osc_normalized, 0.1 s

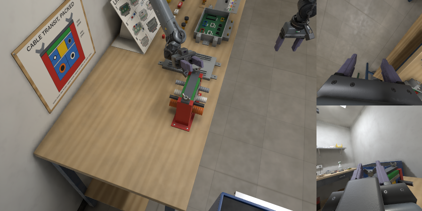R 390 -317 191, 88 -16 44, -18 -98 0, 38. L 489 150 120, 0 0 -100, -58 -81 0, 70. Base. Camera 872 -834 894, -47 33 -81, 57 82 0

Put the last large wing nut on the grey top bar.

[0.000, 0.000, 0.012, 0.000, 0.000, 0.000, 0.32, 0.000, 0.000, 0.000, 0.000, 0.000, 0.000, -0.48, 0.000, 0.000, 0.000]
